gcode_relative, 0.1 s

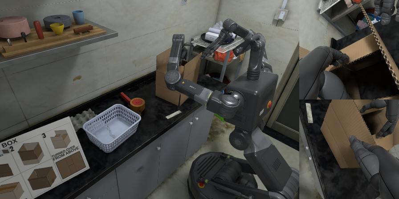R 379 -176 345, -22 -19 -96, 74 61 -29, 27, tips 55 104 74, 27 141 101, 4 151 105, -17 142 102, -40 123 85. L 563 -39 291, 0 0 -100, -36 93 0, 96, tips 16 10 123, 21 -104 125, 4 -107 125, -13 -107 122, -28 -105 102. Base. Camera -244 1065 934, 58 -56 -60, -68 -73 2

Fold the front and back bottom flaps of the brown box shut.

T1 G91 G1 X0.0 Y0.0 Z0.0 A0.0 B0.0 C0.0 S27.1
T2 G91 G1 X12.2 Y2.2 Z1.2 A0.0 B0.1 C-1.8 S96.0
